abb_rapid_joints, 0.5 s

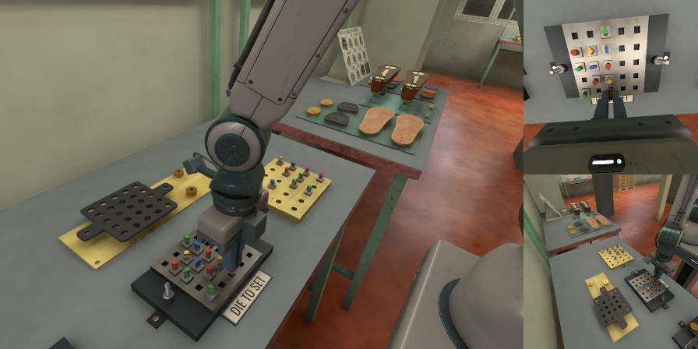R joints -9 27 10 131 -11 23 23, 417 116 65, 0 0 -100, 10 -100 0, 8. Torso joints 544. Base. Camera 208 360 448, 48 -69 -55, -78 -62 9
MoveAbsJ [-9.1,27.2,10.0,130.5,-11.4,22.9,23.0], vmax, fine, tool0;
g_MoveTo 7.9;
Set_torso [544.5];
Set_base [0.0,0.0,0.0];

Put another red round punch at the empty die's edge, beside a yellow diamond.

MoveAbsJ [-9.9,29.1,9.1,130.6,-12.1,21.0,23.6], vmax, fine, tool0;
g_MoveTo 0.2;
Set_base [-0.1,0.0,0.0];
